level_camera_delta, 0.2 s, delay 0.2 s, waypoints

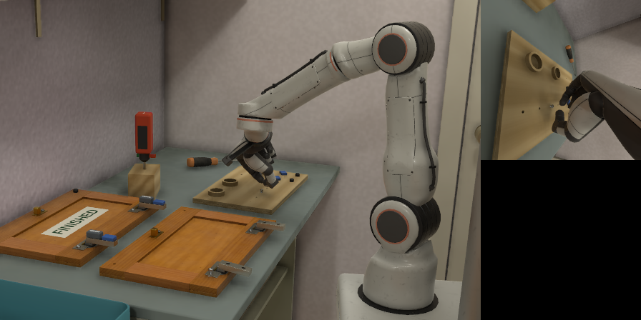R 89 552 1785, 48 83 29, -48 -3 88, 3, tips 24 49 155, 26 85 157, 9 62 105, -14 57 94, -31 55 84. Camera 1391, 1 26 96, 100 -3 0

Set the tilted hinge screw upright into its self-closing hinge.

R504502498488527523501t500499500i500500500m500500500r500500500l501500499
